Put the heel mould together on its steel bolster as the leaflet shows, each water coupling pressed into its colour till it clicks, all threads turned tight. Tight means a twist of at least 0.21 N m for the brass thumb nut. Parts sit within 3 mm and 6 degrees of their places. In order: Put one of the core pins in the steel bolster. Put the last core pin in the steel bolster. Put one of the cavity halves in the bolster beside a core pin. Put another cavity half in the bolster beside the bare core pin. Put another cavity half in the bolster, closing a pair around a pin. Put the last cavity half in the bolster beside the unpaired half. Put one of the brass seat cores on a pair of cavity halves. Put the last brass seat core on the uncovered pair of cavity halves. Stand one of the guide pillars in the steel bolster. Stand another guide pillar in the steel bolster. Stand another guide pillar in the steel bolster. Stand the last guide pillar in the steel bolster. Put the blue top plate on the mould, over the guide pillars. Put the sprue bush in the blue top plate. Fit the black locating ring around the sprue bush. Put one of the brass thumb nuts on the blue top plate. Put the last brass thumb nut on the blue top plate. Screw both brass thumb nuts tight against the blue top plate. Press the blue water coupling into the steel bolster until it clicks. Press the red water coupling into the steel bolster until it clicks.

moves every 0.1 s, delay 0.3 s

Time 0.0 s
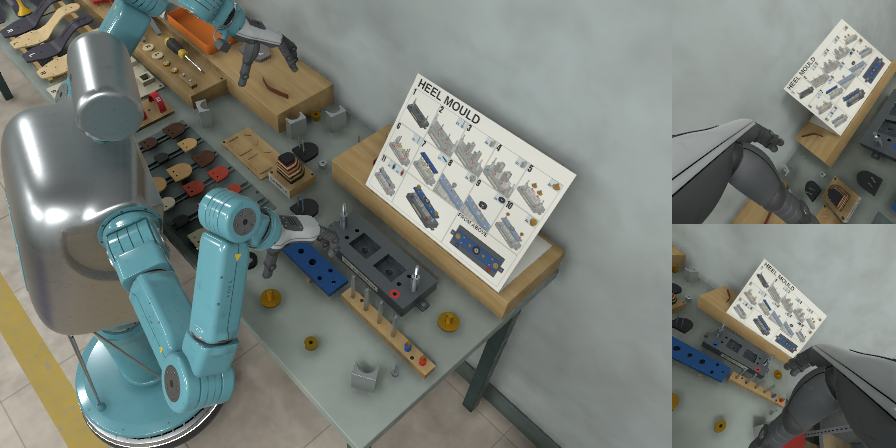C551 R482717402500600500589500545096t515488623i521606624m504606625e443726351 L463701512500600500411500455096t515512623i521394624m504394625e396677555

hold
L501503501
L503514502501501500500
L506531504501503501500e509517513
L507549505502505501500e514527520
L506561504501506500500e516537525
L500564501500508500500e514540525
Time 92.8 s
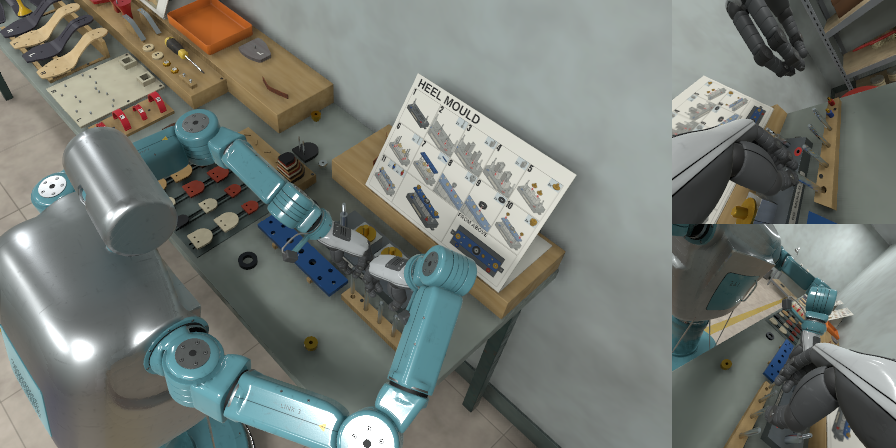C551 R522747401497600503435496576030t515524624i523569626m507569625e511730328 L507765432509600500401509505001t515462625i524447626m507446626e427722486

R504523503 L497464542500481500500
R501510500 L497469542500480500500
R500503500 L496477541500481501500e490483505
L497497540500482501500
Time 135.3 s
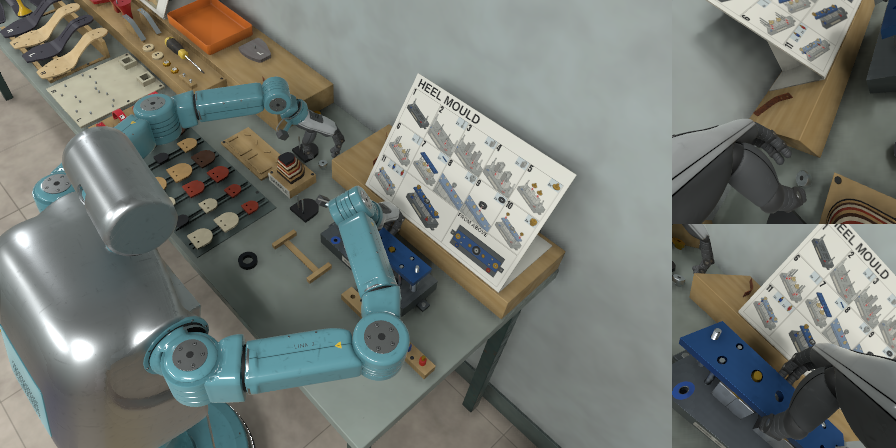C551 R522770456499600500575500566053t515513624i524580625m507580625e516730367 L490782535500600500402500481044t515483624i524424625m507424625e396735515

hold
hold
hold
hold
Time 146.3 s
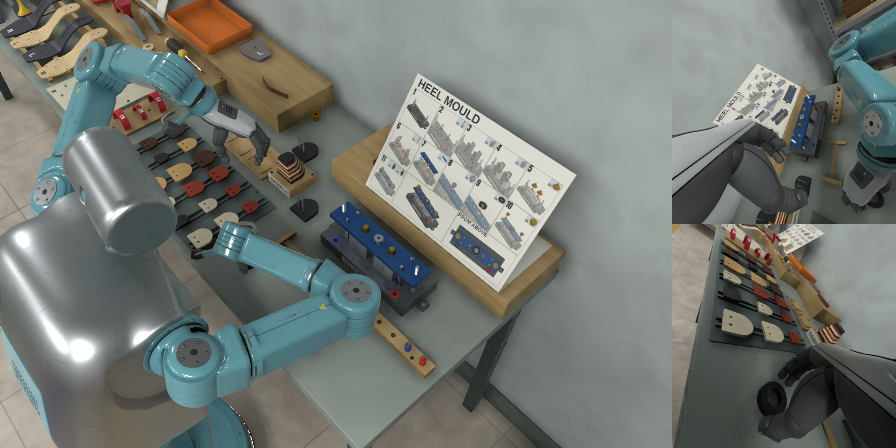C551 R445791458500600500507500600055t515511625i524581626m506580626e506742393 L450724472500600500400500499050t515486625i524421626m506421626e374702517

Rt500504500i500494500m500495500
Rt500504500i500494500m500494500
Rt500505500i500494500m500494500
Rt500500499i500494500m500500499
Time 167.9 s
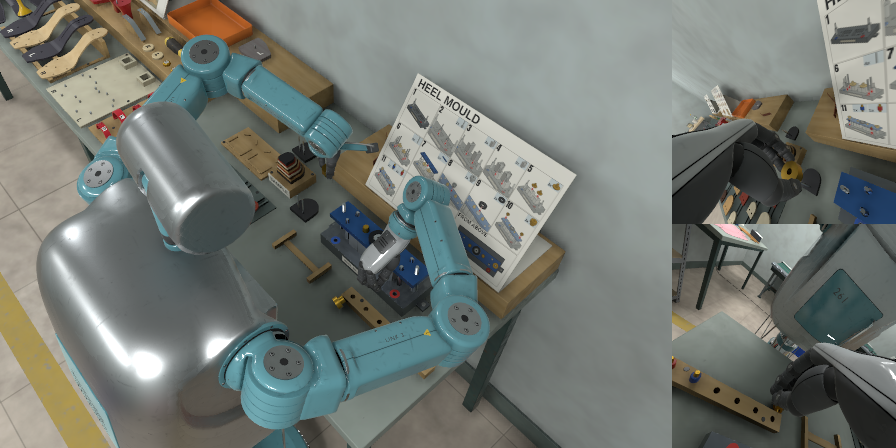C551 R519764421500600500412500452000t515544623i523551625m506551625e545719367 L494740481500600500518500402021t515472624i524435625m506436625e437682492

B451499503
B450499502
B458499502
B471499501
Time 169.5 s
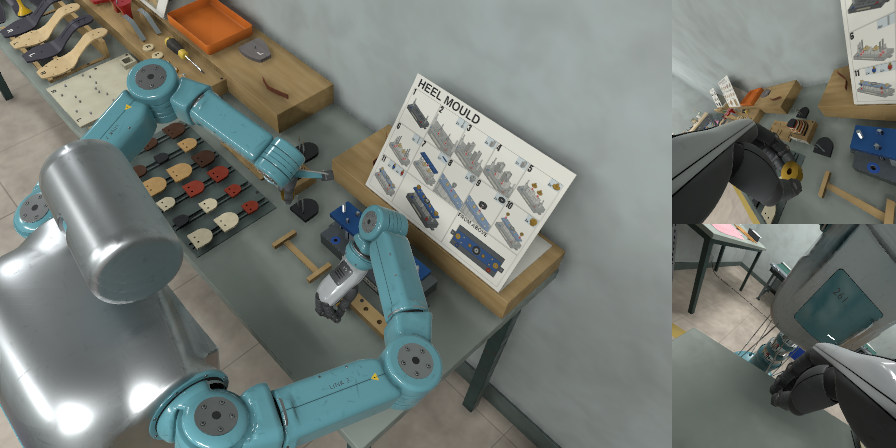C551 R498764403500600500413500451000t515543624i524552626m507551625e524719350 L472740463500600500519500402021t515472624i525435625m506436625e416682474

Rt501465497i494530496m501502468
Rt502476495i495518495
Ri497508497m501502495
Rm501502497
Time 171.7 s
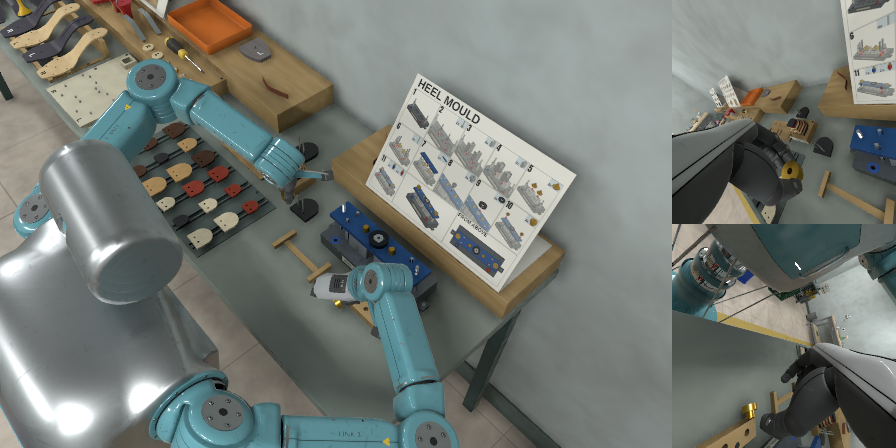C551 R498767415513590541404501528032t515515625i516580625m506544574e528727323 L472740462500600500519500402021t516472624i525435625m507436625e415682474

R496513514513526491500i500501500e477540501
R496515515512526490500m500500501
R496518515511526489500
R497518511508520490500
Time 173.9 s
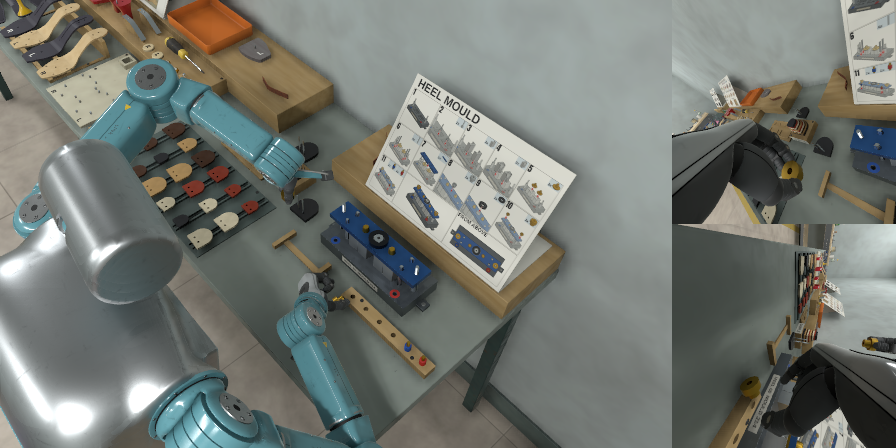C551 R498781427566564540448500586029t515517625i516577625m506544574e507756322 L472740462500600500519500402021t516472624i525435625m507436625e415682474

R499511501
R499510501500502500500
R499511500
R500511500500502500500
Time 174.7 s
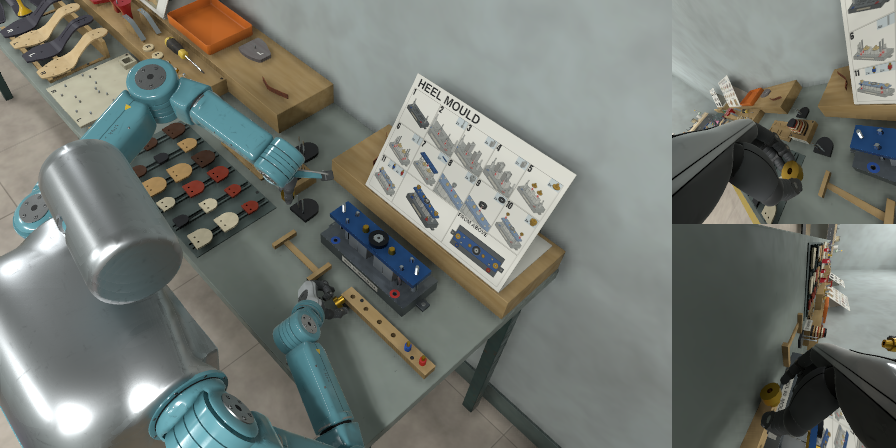C551 R498790427568564536453500588029t515517625i516577625m506544574e502760321 L472740462500600500519500402021t516472624i525435625m507436625e415682474

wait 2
Rt500504500i500498500
Rt500506500i500496500 Lt503486496i498510497
hold
Rt500505500i500496500
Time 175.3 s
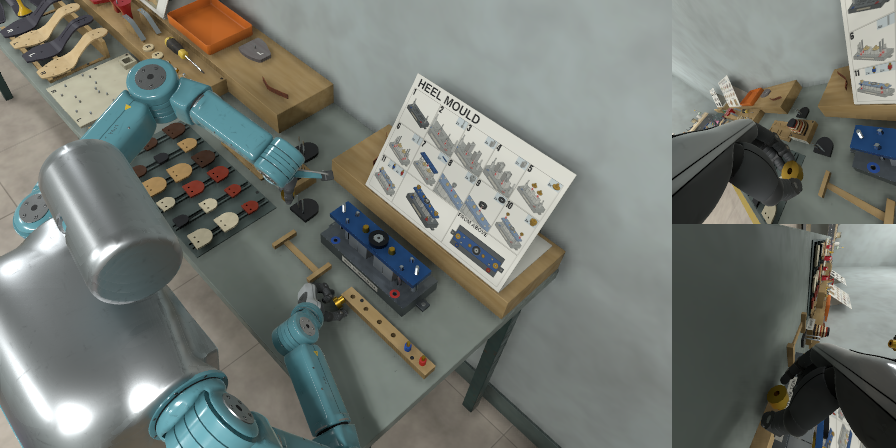C551 R498792427569564535454500589029t515517625i516577625m506544574e501762321 L472740462500600500519500402021t516472624i525435625m507436625e415682474

Rt500505500i500496500 Lm499504499
Rt500505500i500496500
Rt500505500i500496500
Rt499505499i499496500
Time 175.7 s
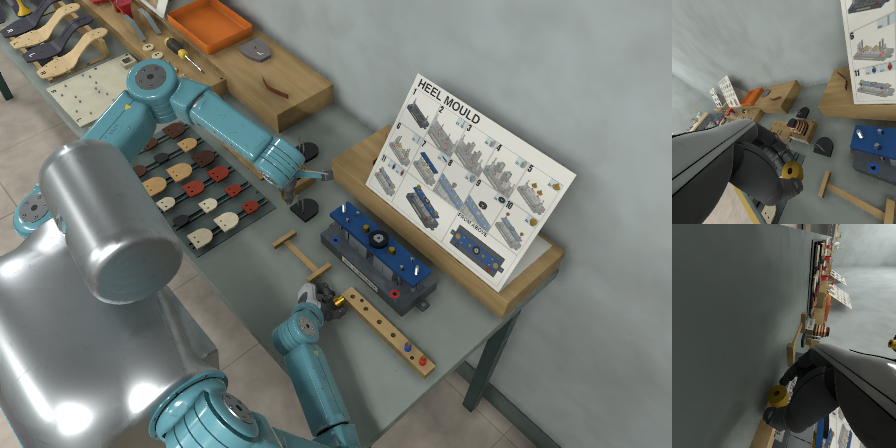C551 R498792427569564535454500589021t515523625i516573625m506544574e501762321 L472740462500600500519500402021t517472624i524435625m507437625e415682474

Rt499505500i499496500
Rt500503499i500498499
Rt501506498i501494498m500500497
Rt501507497i501493498
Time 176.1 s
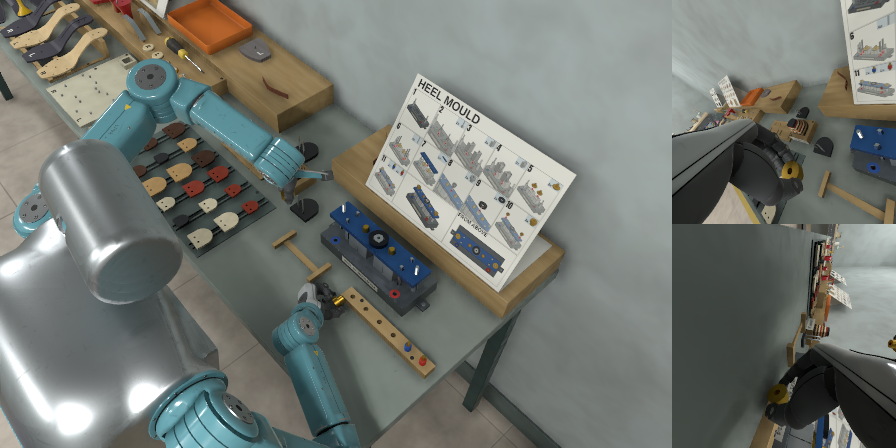C551 R498792427569564535454500589015t515528625i515570625m506544574e501762321 L472740462500600500519500402021t517472624i524435625m506437625e415682474

Rt501507498m500500497
Rt500507499m500500497 Lt501486496
Ri501493499m500500497
Rm500500497
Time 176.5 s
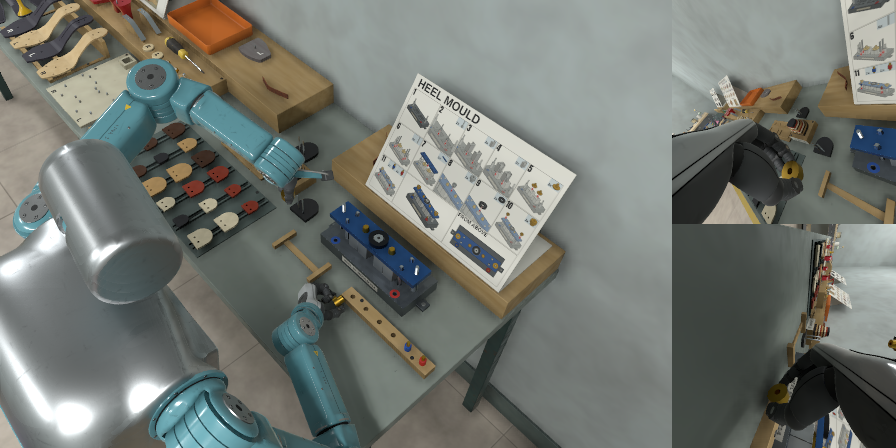C551 R498792427569564535454500589013t516529624i515569625m506544572e501762321 L472740463500600500519500402021t517472624i524435625m506437625e415682474

hold
Rm500500497
hold
hold
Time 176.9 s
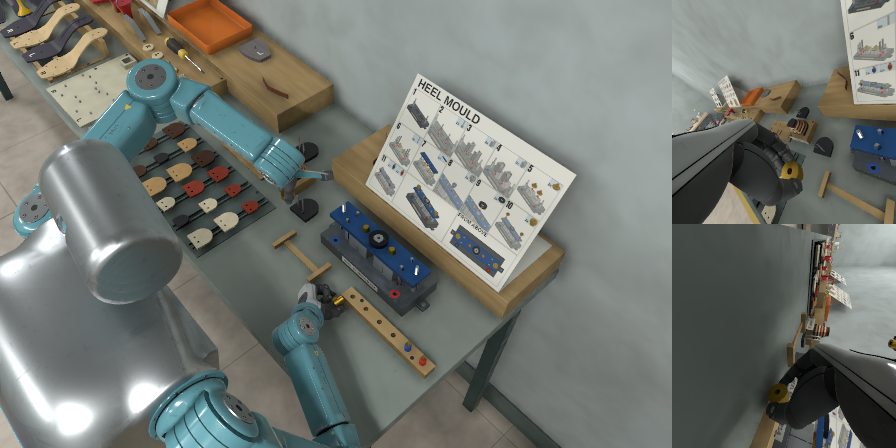C551 R498792427569564535454500589013t515529624i516569625m506544568e501762321 L472740462500600500519500402021t516472624i524435625m506437625e415682474

Rm500500497
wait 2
R500496500
R500492500
R500490500
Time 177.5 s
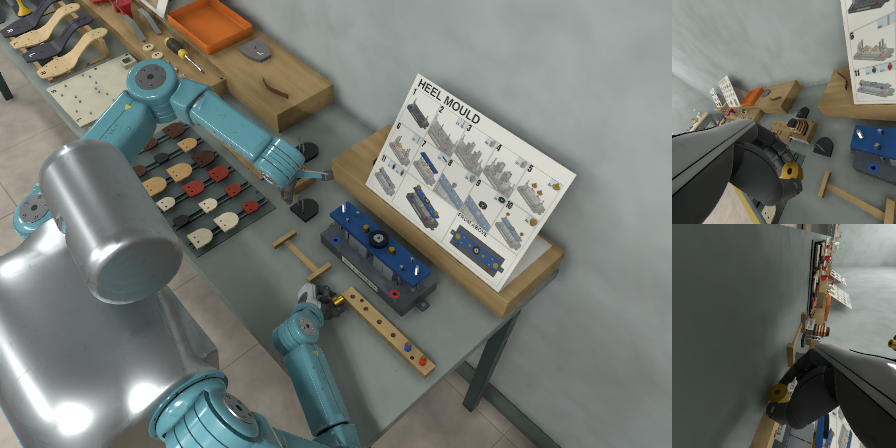C551 R498792427569564535454500589013t515529624i516569625m506544564e501762321 L472740462500600500519500402021t516472624i524435625m506437625e415682474

R500490500
R500490500
R500490500
R500490500
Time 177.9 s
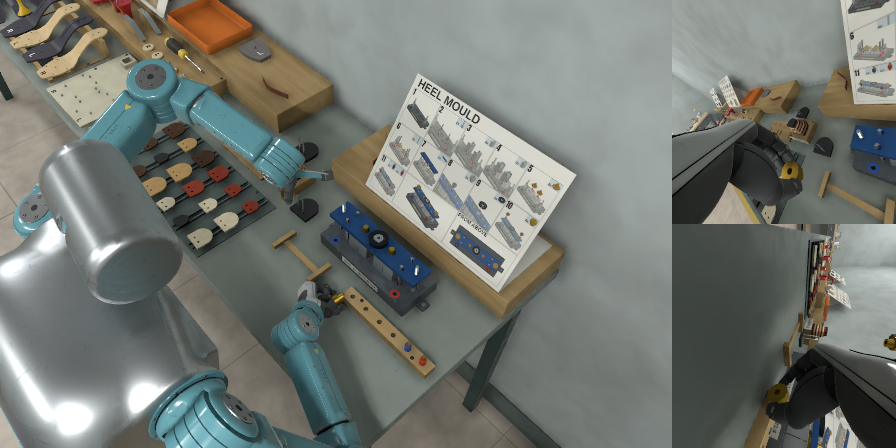C551 R498789427569564535454500589013t515529624i516569625m506544563e502761322 L472740462500600500519500402021t516472624i524435625m506437625e415682474

R500489500
R500487500
R500486500
R500488500
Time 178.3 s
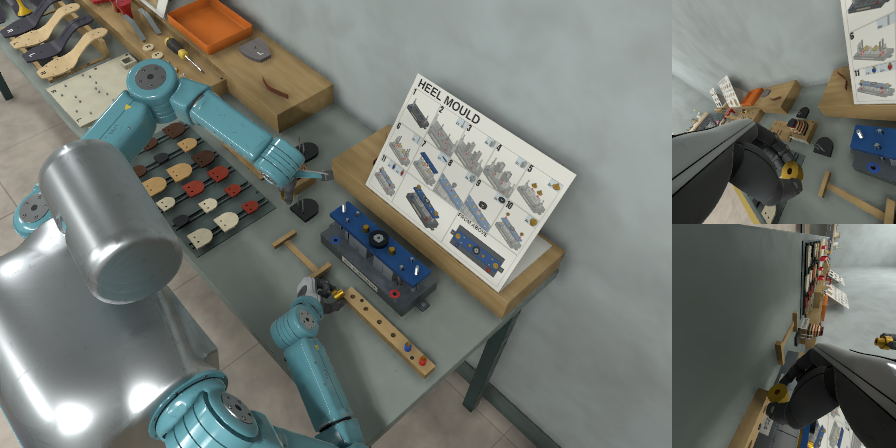C551 R498785427569564535454500589013t515529624i516569625m506544563e503760322 L472740462500600500519500402021t516472624i524435625m506437625e415682474

R500489500
hold
hold
Lt501486496
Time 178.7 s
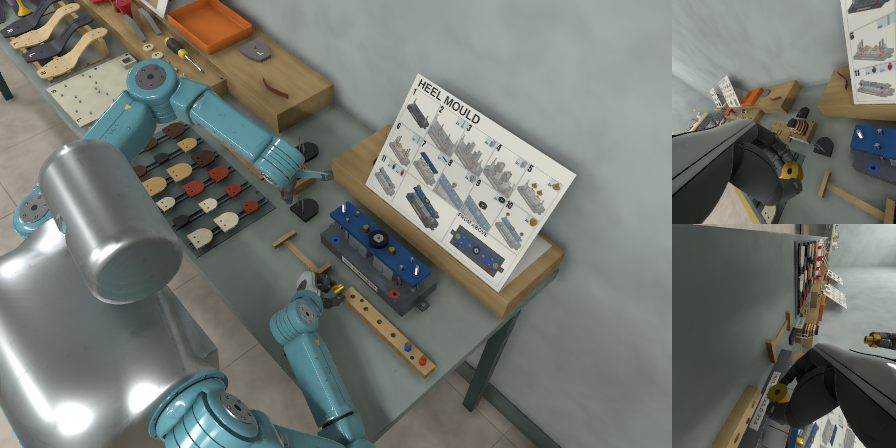C551 R498780427569564535454500589013t515529624i516569625m506544563e504759324 L472740462500600500519500402021t516472624i524435625m506437625e415682474

hold
hold
R499499500
hold
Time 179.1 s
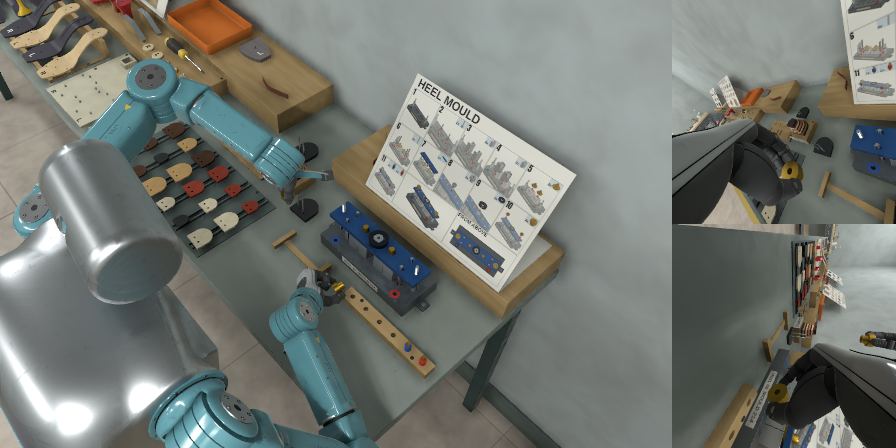C551 R498778427569564535454500589013t515529624i516569625m506544563e505759324 L472740462500600500519500402021t516472624i524435625m506437625e415682474

hold
hold
R500494498498500505500
R500488496494500512500
R500488493490500520500
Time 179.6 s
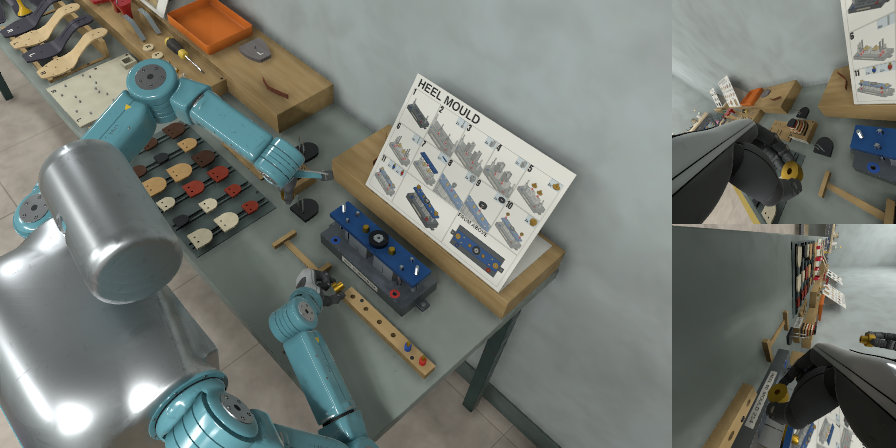C551 R498778427569564535454500589013t515529624i516569625m506544563e505759324 L472740462500600500519500402021t515472624i524435625m506436625e415682474

R500492491487501526500
R500496490486501528500
R500498490486501529500
R500500490486500529500
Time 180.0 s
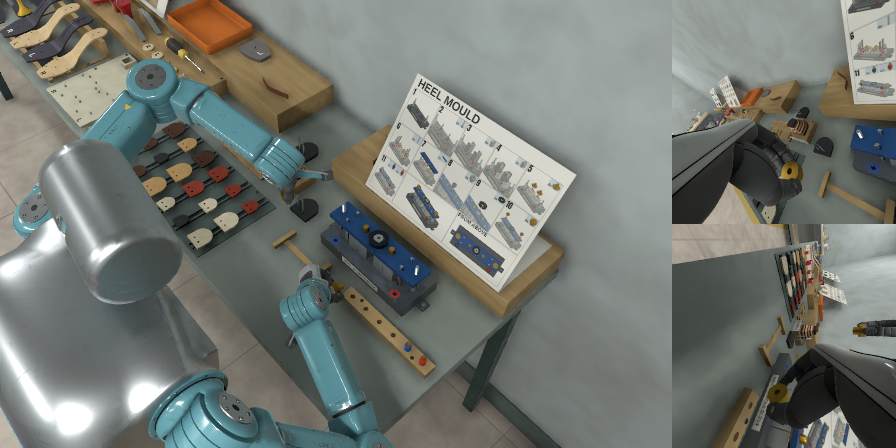C551 R497775424553580528454499589013t515529624i516569625m506544563e508755326 L472740463500600500519500402021t515472624i524435625m506436625e415682474

R501502490486500529500
R501503490486501529500
R500503490486501529500
R500505490486500529500
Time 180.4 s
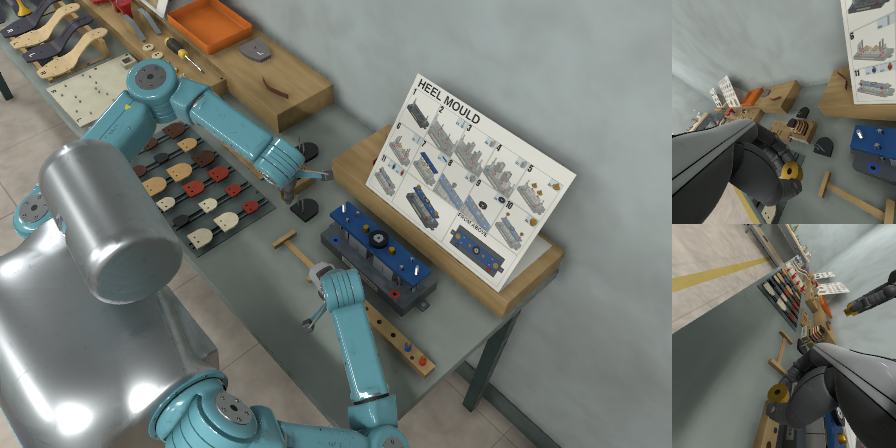C551 R495775419515598509455499590013t515529624i516569625m506544563e513750328 L472740462500600500519500402021t515472624i524435625m506436625e415682474

R500507490487500530500
R500509490487500530500
R499512489487500529500
R499516490488500526500
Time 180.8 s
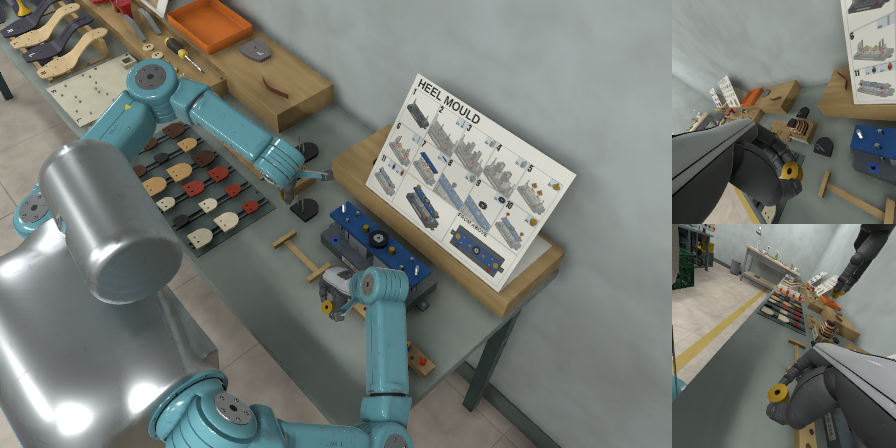C551 R494777414473596489457498590013t515529624i516569625m506544563e514749329 L472740462500600500519500402021t515472624i524435625m506436625e415682474

R499521492489500522500
R500522495493500513500
R500519498
R500511500
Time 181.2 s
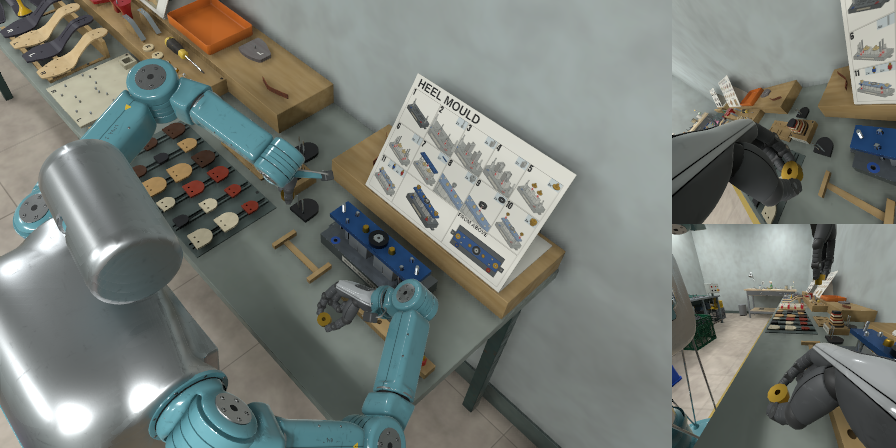C551 R492782409437573474458496591013t515529624i516569625m506544563e511751333 L472740462500600500519500402021t515472624i524435625m506436625e415682474

R500504500500500500500
Rt502506498m500501499
R500500500
hold
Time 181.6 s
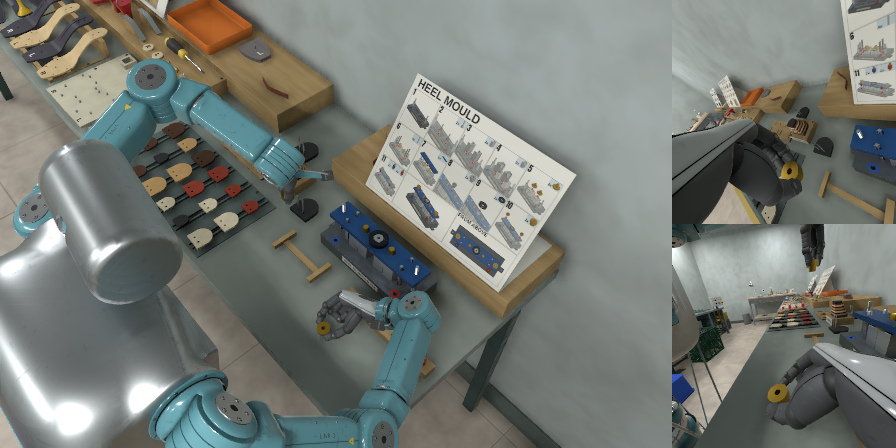C551 R492788408432567471459496591013t515529624i516569625m506544563e509753337 L472740462500600500519500402021t515472624i524435625m506436625e415682474

hold
hold
R499502500
R498504500
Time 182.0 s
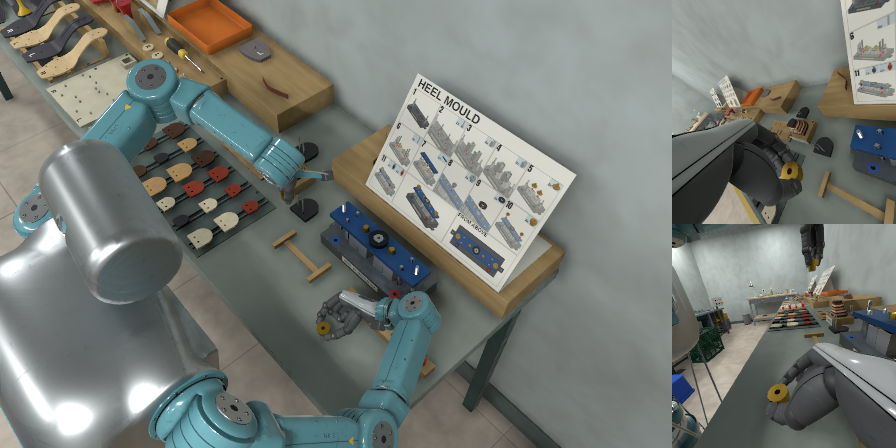C551 R492788408431567471459496591014t516529624i516569625m506545562e508753337 L472740462500600500519500402021t515472624i524435625m506436625e415682474

R498505500
R499505500
R500505500
R500504500
R500504500
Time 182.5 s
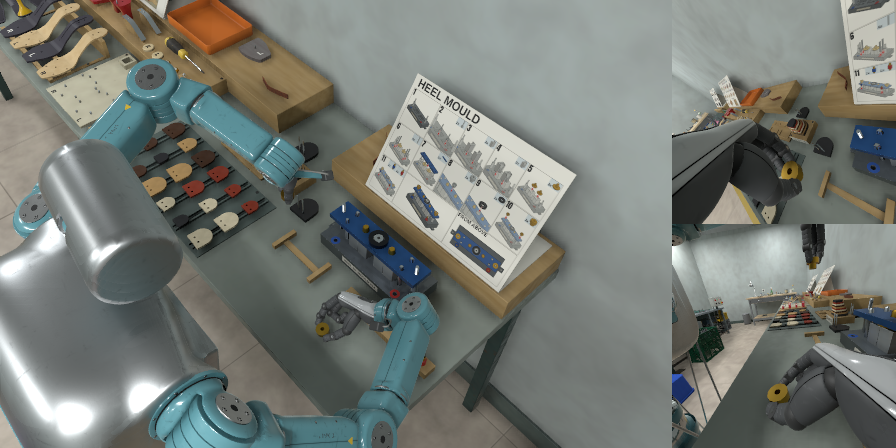C551 R492790409431567471459496591014t516529624i516569625m506545562e508753337 L472740462500600500519500402021t515472624i524435625m506436625e415682474

R500503500
R500502500
hold
hold
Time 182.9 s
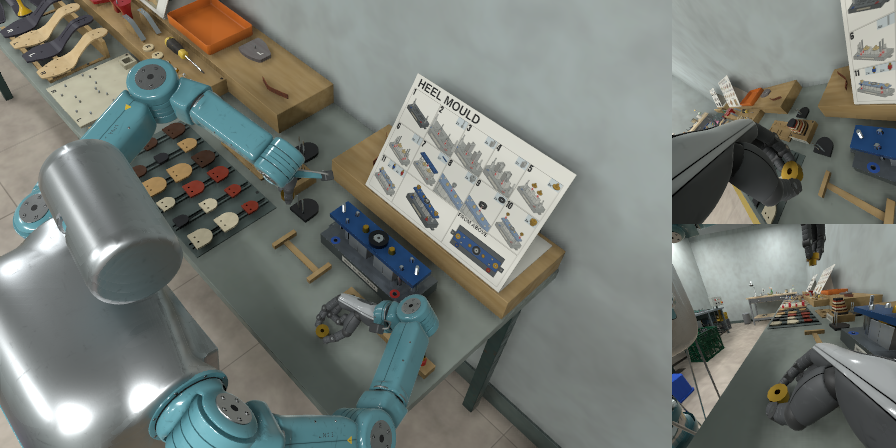C551 R492792408431567471459496591014t516529624i516569625m506545562e508753337 L472740462500600500519500402021t515472624i524435625m506436625e415682474

R499501500t500504500i500494499
Rt500501500i500498500
Rt500499500i500501500
Ri500502500
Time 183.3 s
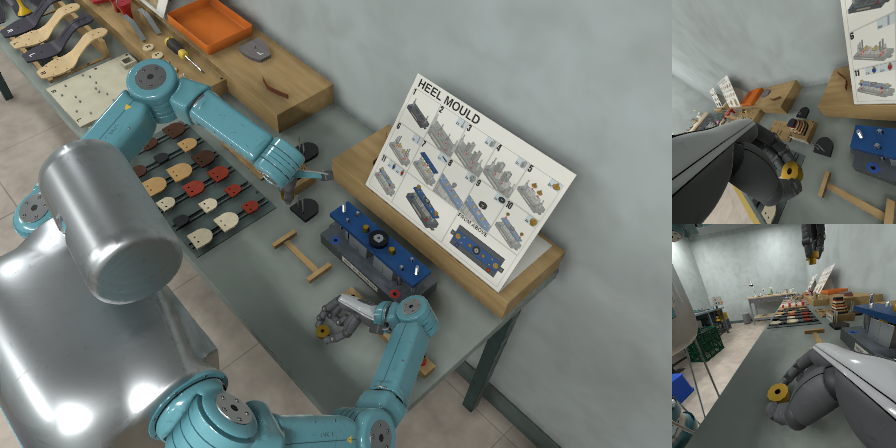C551 R492792409431567471459496591013t516529624i516569625m506545562e507753338 L472740462500600500519500402021t515472624i524435625m506436625e415682474

Rt500498500i500502500
Rt500497500i500503500
Rt500492500i500506500m500499502
Rt500491500i500506500m500499506
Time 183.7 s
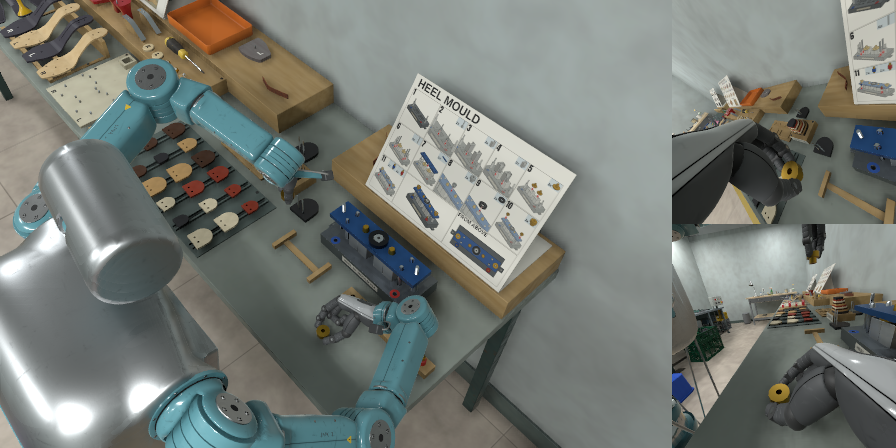C551 R491792409431567471459496591015t516528624i515570625m506545562e507753338 L472740462500600500519500402021t515472624i524435625m506436625e415682474

Ri500504500m500499509
Rt499496500m500499507
Rt499498500m500500506
hold
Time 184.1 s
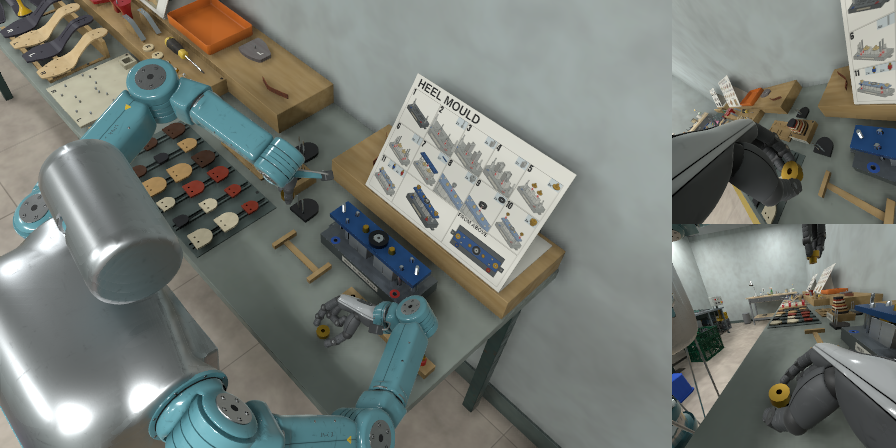C551 R491792409431567471459496591026t516520624i515576625m506544566e507753338 L472740462500600500519500402021t515472624i524435625m506436625e415682474

R500499500t500497500i500502500
Rm500500501
R501499500
hold
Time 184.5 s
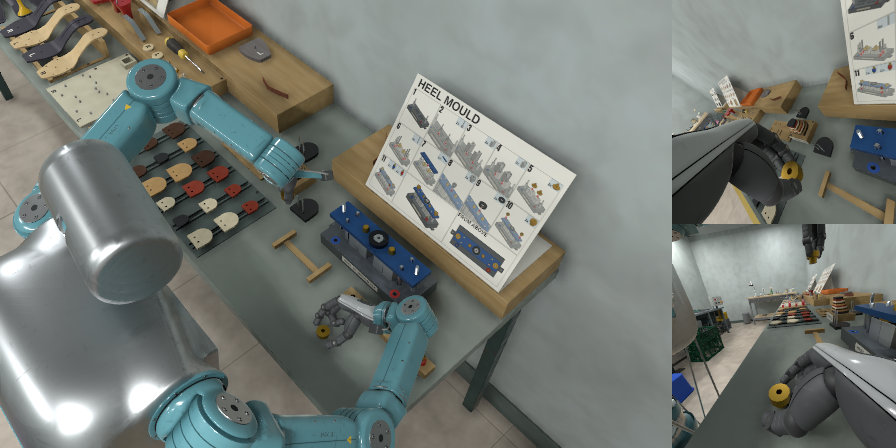C551 R491792409431567471459496591028t515517624i515577625m506543573e507753338 L472740462500600500519500402021t515472624i524435625m506436625e415682474

hold
hold
R500498500
R503493501
R505487502
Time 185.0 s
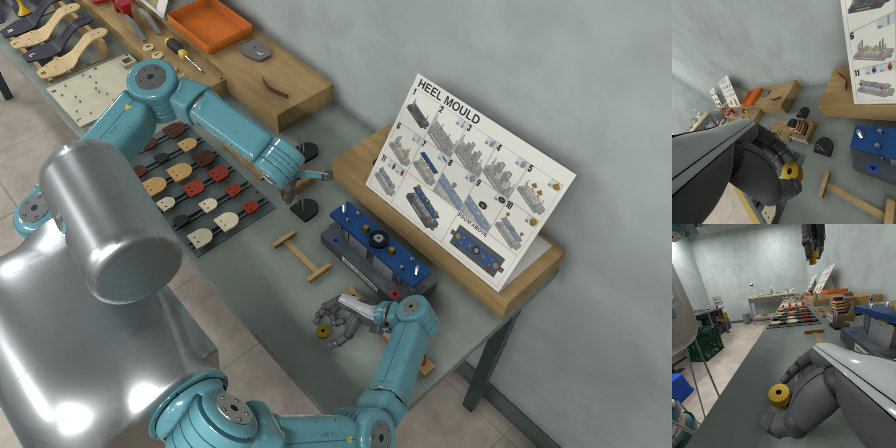C551 R492792409431567471459496591032t515515624i515579625m506543574e507753338 L472740462500600500519500402021t515472624i524435625m506436625e415682474

R506483503
R506481503
R504481502
R501481500501499500500
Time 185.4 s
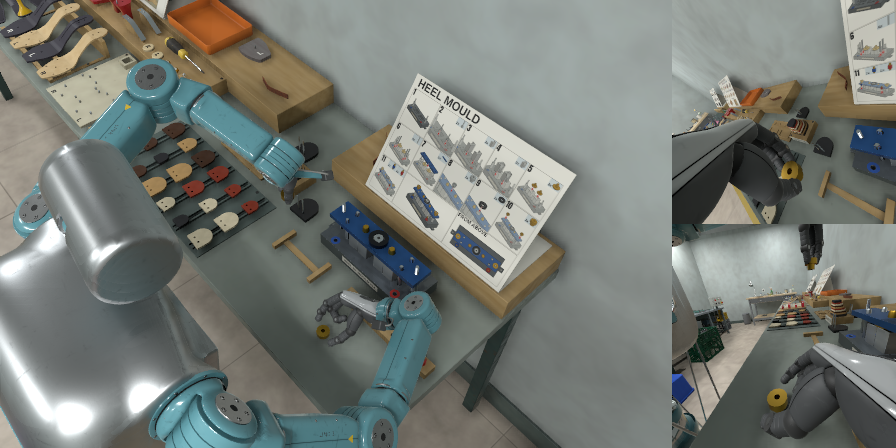C551 R493788409431567471459496591032t515515624i515579625m506543574e508752338 L472740462500600500519500402021t515472624i524435625m506436625e415682474

R499482500502495497500
R498485501503490493500 Lt503487497i497510497m501505498
R496490501506484489500e507487511
R495495500509479486500
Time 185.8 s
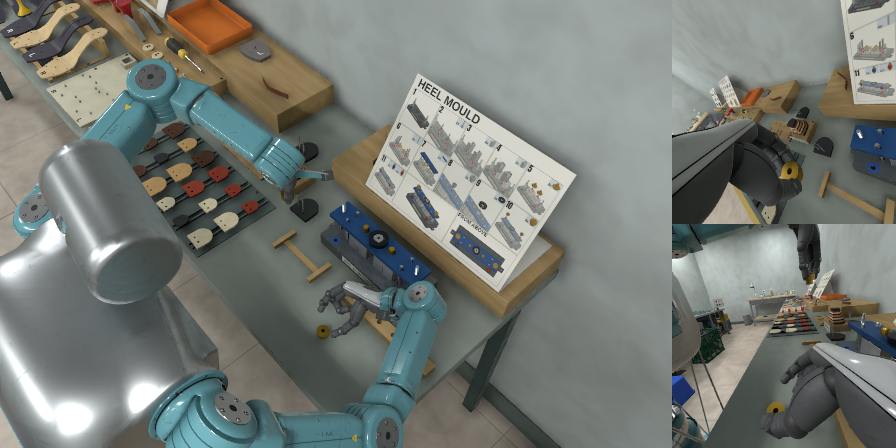C551 R494780410432568471457496590032t515515624i515579625m506543574e510750338 L472740462500600500519500402021t515472624i524435625m506436625e415682474

R494498499512476485500
R494500499513476485500
R494501499514476487500
R495501498515476488500 Lt500486496i499509497m500503498
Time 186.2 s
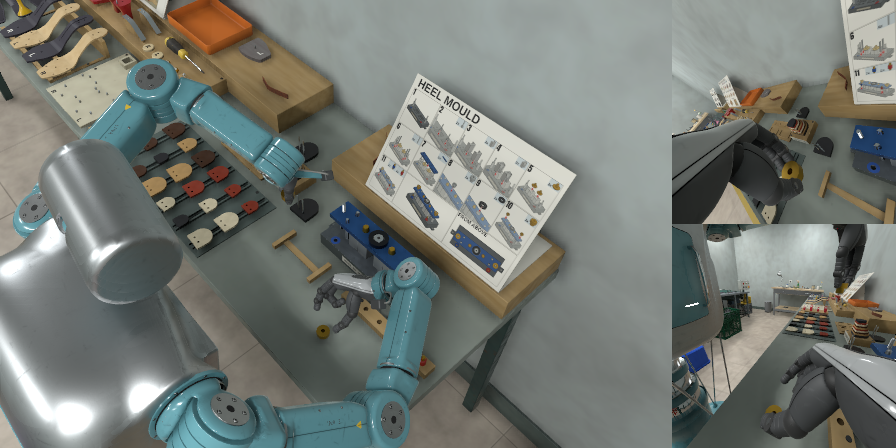C551 R493777409454581464435497576032t515515624i515579625m506543574e513746342 L472740463500600500519500402021t517472625i523435625m507437625e415682474

R495502497516476490500
R496504497517476491500
R496505497518476493500
R496506496517477495500
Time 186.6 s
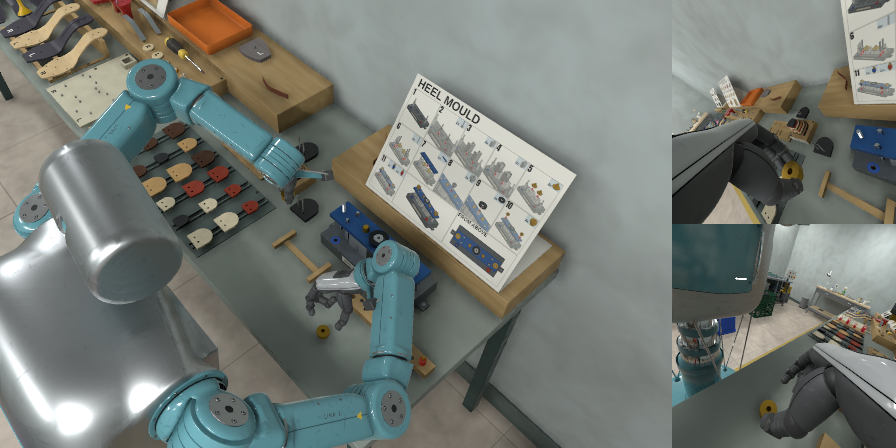C551 R492778409483595472412499548032t515515624i515579625m506543574e513744345 L472740463500600500519500402021t516472624i523435625m507437625e415682474

R497508497513482497500
R499509498509488498500
R499507499505494499500
R500503500502498500500
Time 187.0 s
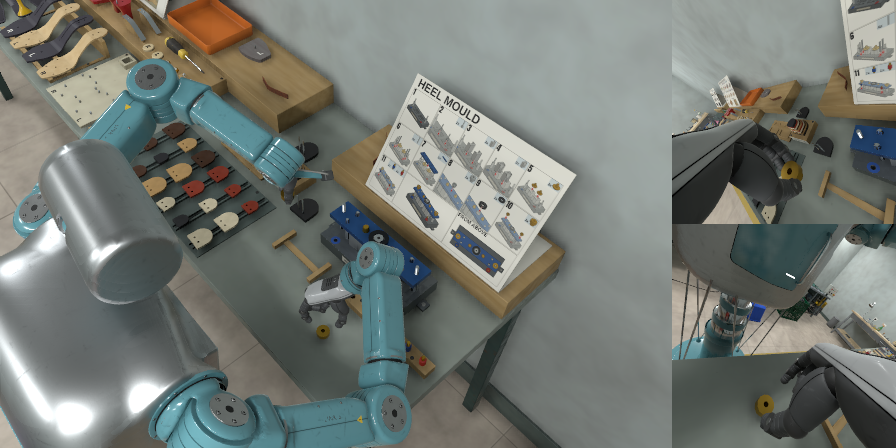C551 R491781409499600494401500516032t515515624i515579625m506543574e513745343 L472740462500600500519500402021t515472624i523435625m507436625e415682474

R500500500
hold
hold
hold
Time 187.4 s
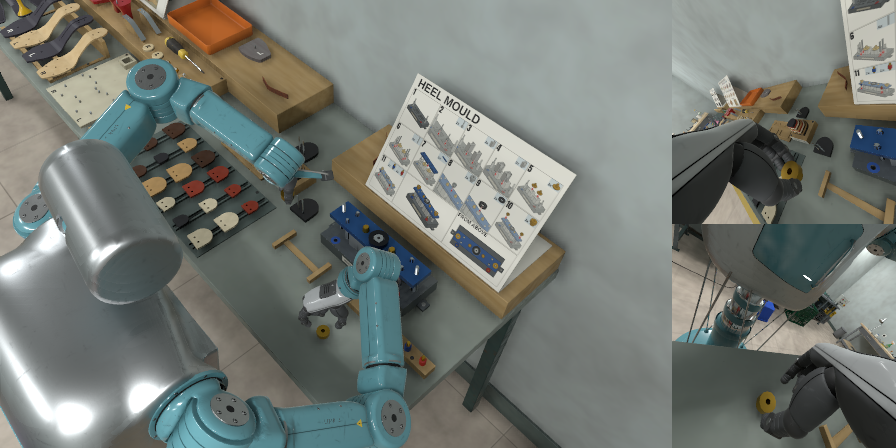C551 R491783409500600500400500508032t515515624i515579625m506543574e513746341 L472740462500600500519500402021t515472624i523435625m507436625e415682474

hold
Rt500499500i500502500m500500501
Rt500493501i501509501m499501512
Rt500484501i505518501m498514535
Rt500477500i506520500m499537547
Rt500480498i506517498m501558538
Ri505510498m502545517
Rm502528502
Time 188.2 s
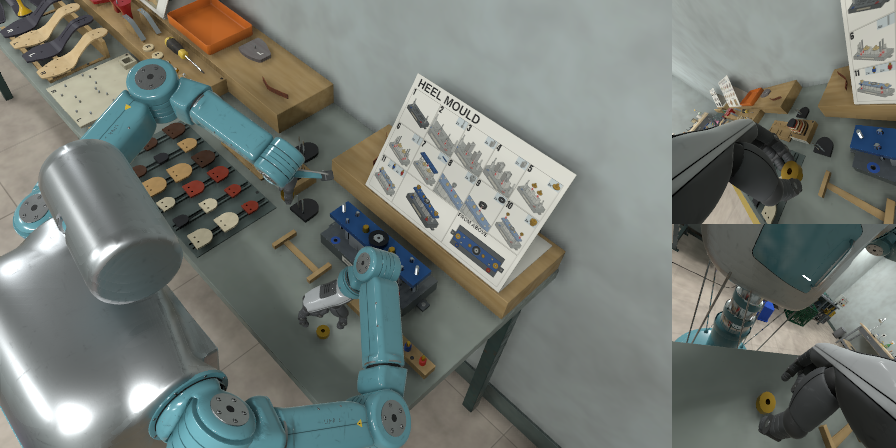C551 R491783408500600500400500508043t515508625i517588626m505544588e513746341 L472740462500600500519500402021t515472624i523435625m507436625e415682474

Rm501512499
hold
hold
R500501500t500507501i500497501m500496500
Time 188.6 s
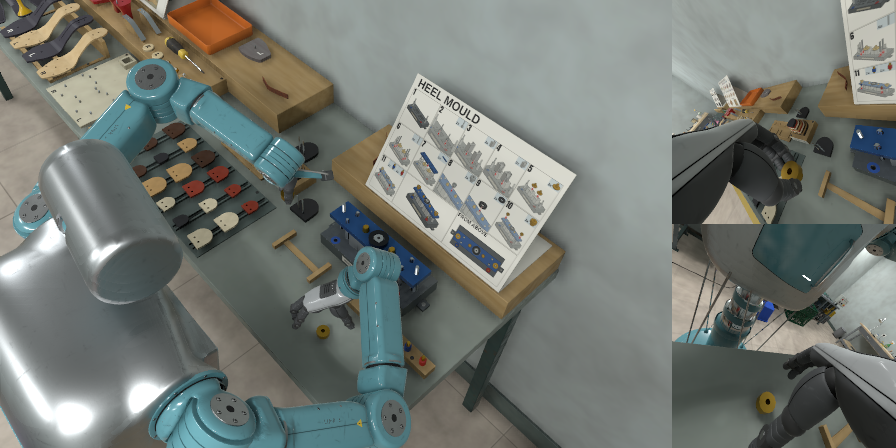C551 R491783408500600500400500508096t515489623i524606624m506599626e513746341 L472740462500600500519500402021t515472624i523435625m507436625e415682474

Rt500509501i500495501
R500502500m500495500
Rt500506500i500495500m500495500
R499502500t500505500i500495500m500495500
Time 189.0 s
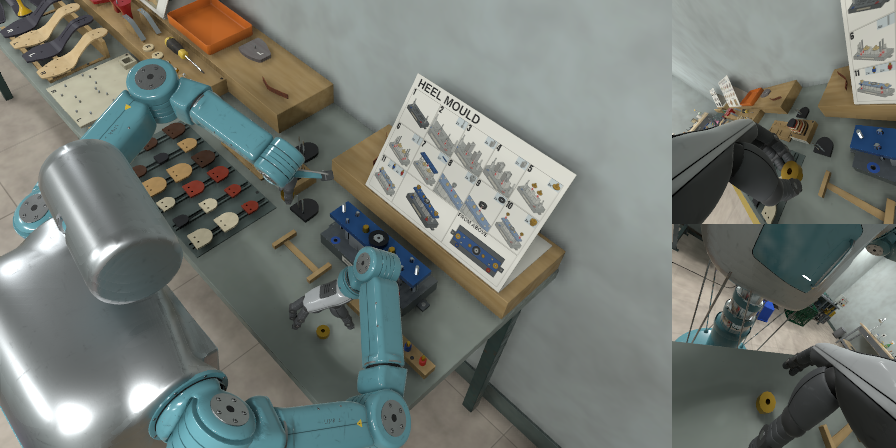C551 R491783408500600500400500508096t515492624i524604625m507603625e513746341 L472740462500600500519500402021t515472624i523435625m507436625e415682474

Rt500506500i500495500m500495500
R500502500t500506500i500495500m500495500
Rt500506500i500495500m500495500
R500502500t500506500i500495500m500495500
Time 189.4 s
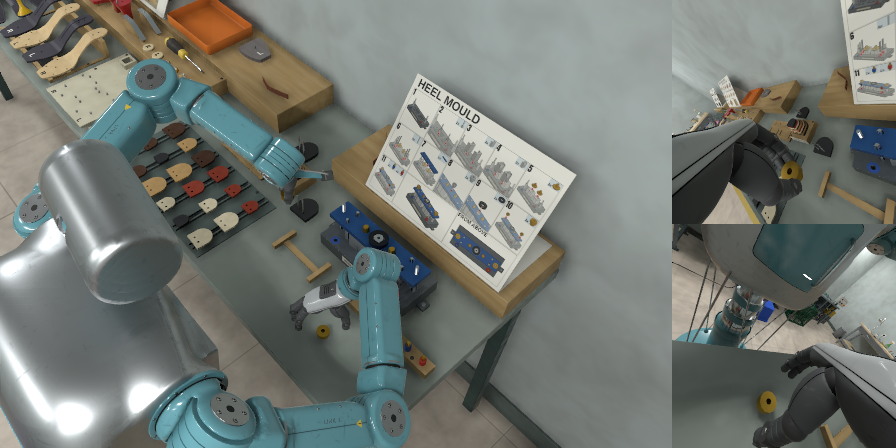C551 R491784409500600500400500508082t515500624i524597625m507597625e513746341 L472740462500600500519500402021t515472624i523435625m507436625e415682474

Rt500505500i500495500m500495500
R500501500t500505500i500495500m500495500
R500501500t500504500i500495500m500495500
R500502500t500504500i500495500m500495500
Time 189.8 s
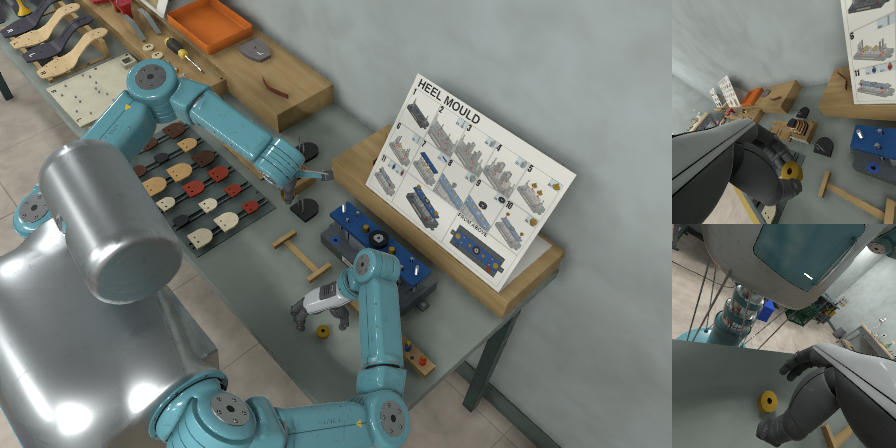C551 R491784409500600500400500508069t515507624i524591625m506591625e513746341 L472740462500600500519500402021t515472624i523435625m507436625e415682474

Rt500504500i500495500m500495500
R500502500t500504500i500495500m500495500
R500502500t500504500i500495500m500495500
R499504499t500503500i500495500m500495500
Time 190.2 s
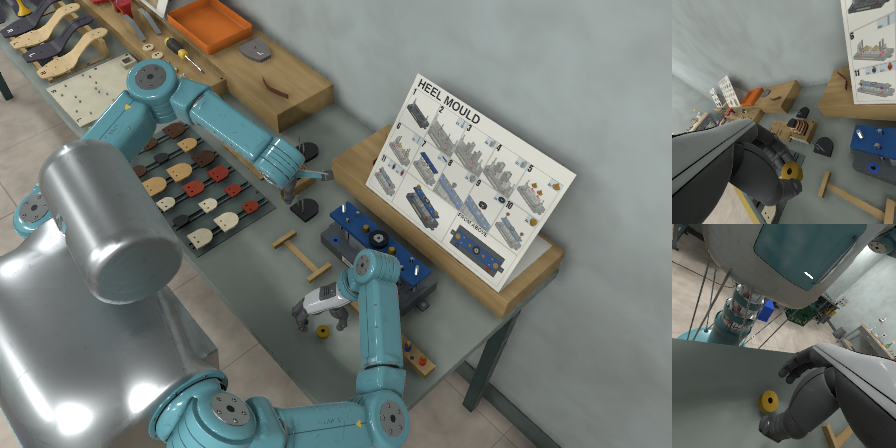C551 R491785409500600500400500508058t515512624i524585625m506585625e513746341 L472740462500600500519500402021t515472624i523435625m507436625e415682474

R499506499t500503500i500495500m500495500
R500508500t500503500i500495500m500495500
R500508500t500504500i500495500m500495500
R500508500i500495500m500495500
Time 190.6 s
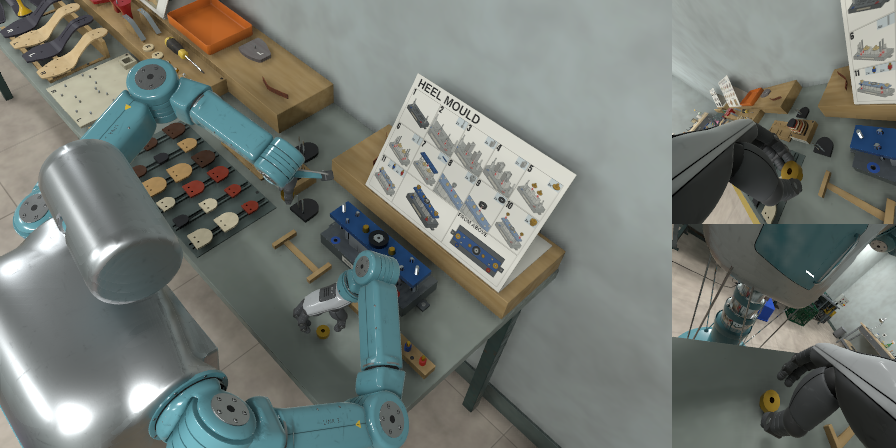C551 R490786408500600500400500508048t515516624i524579625m506579625e512747341 L472740462500600500519500402021t515472624i523435625m507436625e415682474

R500507500t500504500i500495500m500495500
R500505500t500504500i500495500m500495500
R500503500t500504500i500495500m500495500
Rt500504500i500495500m500495500 Lt502486496i500509498m499504499
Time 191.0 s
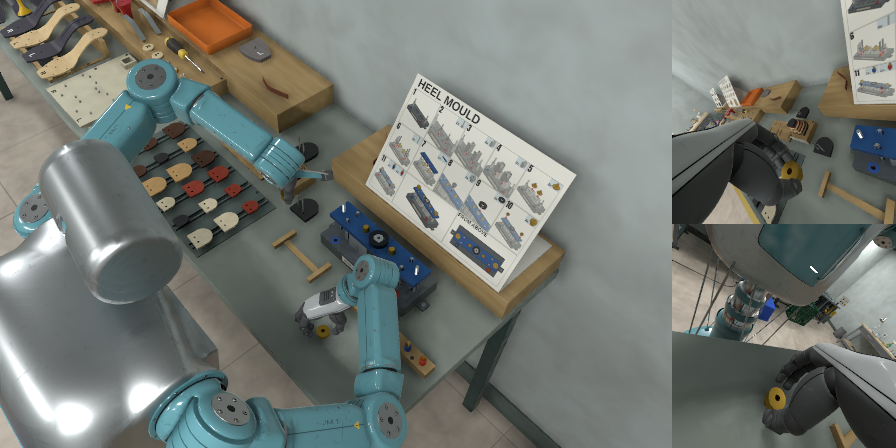C551 R491790408500600500400500508038t515520624i524572625m506573625e512748340 L472740462500600500519500402021t515472624i523435625m507436625e415682474

Rt500504500i500495500m500495500
Rt500504500i500495500m500495500
Rt500501500i500495500m500495500
Rt500502499i500498499m500498499
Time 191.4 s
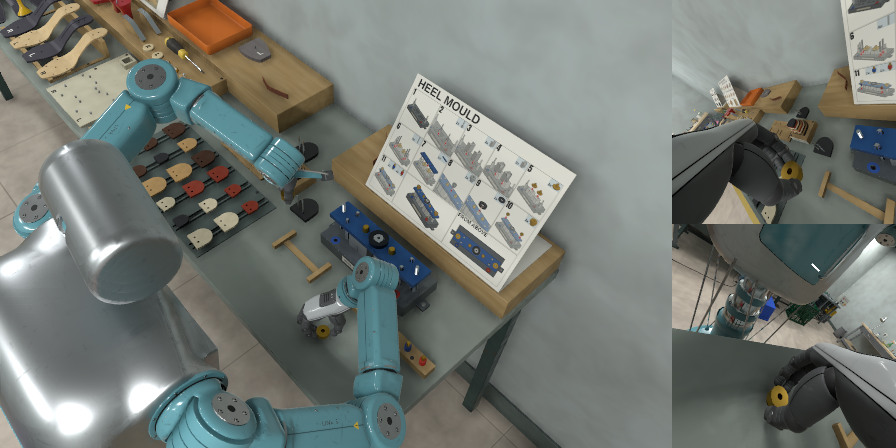C551 R491791408500600500400500508028t515524624i524566625m506567625e511748340 L472740462500600500519500402021t515472624i524435625m506436625e415682474

Rt500508498i499497499m500497498
Rt501515496i499495498m500496497
Rt501516496i499494498m500494497
R500498500i499493498
R500489500
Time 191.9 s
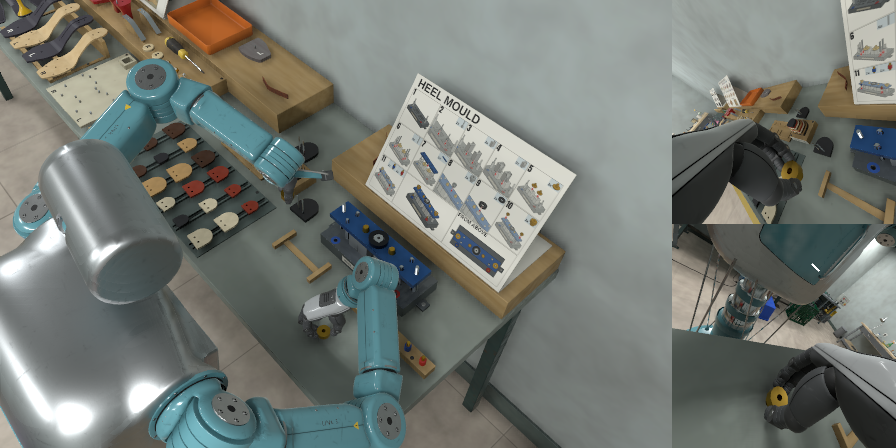C551 R491791408500600500400500508024t515525624i524563625m506564625e511748340 L472740462500600500519500402021t515471624i525435625m506436625e415682474

R500479500
R500474500
R500474500
R500483500
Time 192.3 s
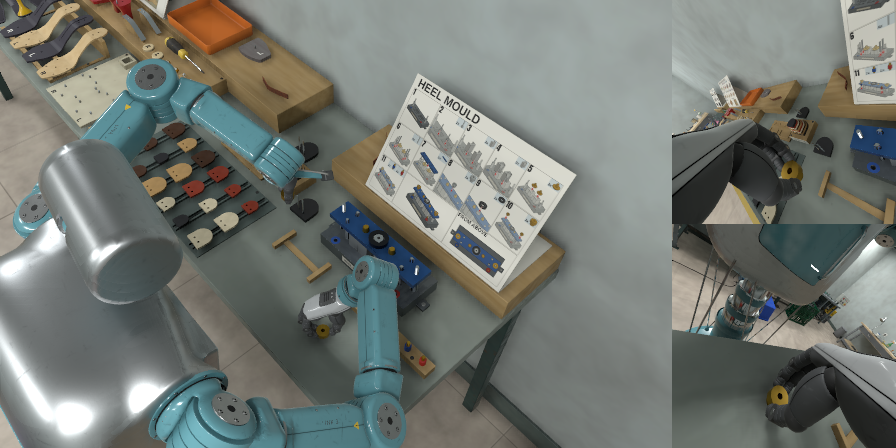C551 R490789408500600500400500508022t515527624i524564625m507564625e512748340 L472740462500600500519500402021t515471624i525435625m506436625e415682474

hold
hold
hold
B505500500
